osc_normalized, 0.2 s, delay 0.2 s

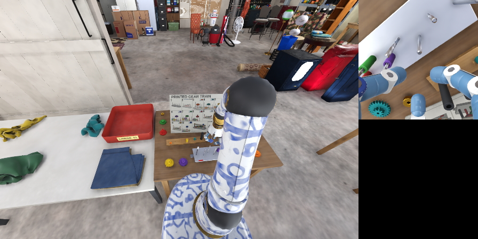R 416 -120 127, 1 -2 -100, 92 39 0, 32, tips 0 -24 147, 21 12 147, -21 12 147. Base. Camera 18 142 779, 68 -8 -73, -11 -99 0

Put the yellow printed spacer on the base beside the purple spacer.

[0.161, 0.308, -0.043, 0.004, 0.005, 0.082, 0.54, 0.000, 0.000, 0.000, 0.000, 0.000, 0.000, 0.000, 0.000, 0.000, 0.000, 0.000, 0.000]
